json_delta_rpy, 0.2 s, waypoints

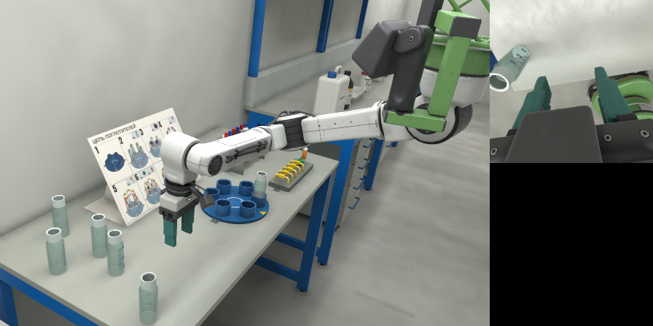R 859 128 974, -1 0 -100, -26 -97 0, 56. Base. Camera 562 937 1583, 17 -89 -42, -97 -23 10

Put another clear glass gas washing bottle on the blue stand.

{"arm": {"position": {"x": 13.6, "y": 54.9, "z": -3.0}, "rotation": {"roll": 0.1, "pitch": -0.2, "yaw": 0.0}}, "base": {"forward": 0.0, "left": 0.1, "turn_left": 0.0}}
